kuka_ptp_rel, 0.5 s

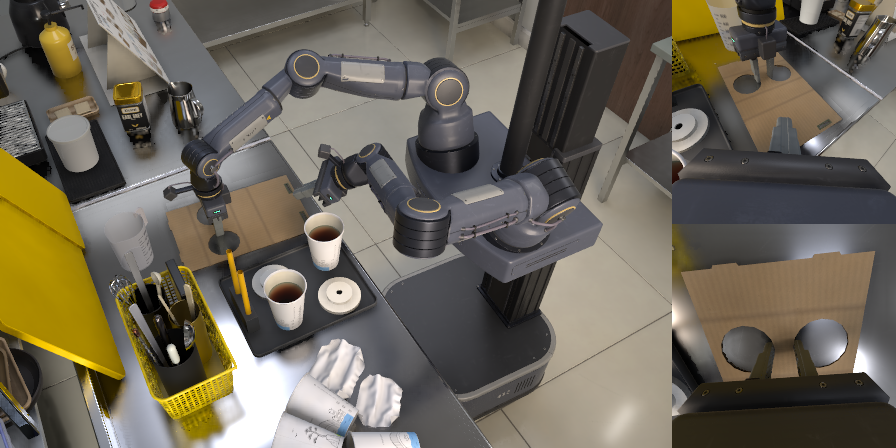R joints 15 74 38 43 121 -77 19, 666 -221 813, 0 0 -100, -3 -100 0, 29. L joints 1 73 53 113 39 -59 95, 469 -154 898, 65 -48 -58, -59 -81 0, 0. Torso joints 497. Base. Camera 832 863 2009, -27 -60 -75, -90 43 -2

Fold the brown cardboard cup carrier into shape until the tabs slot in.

R: PTP_REL {A1 -0.26, A2 -0.03, A3 1.30, A4 1.99, A5 -1.47, A6 0.13, A7 -11.44}
R: GRIP(26.7)
L: PTP_REL {A1 0.73, A2 5.37, A3 -3.75, A4 -1.99, A5 -6.17, A6 -0.28, A7 2.49}
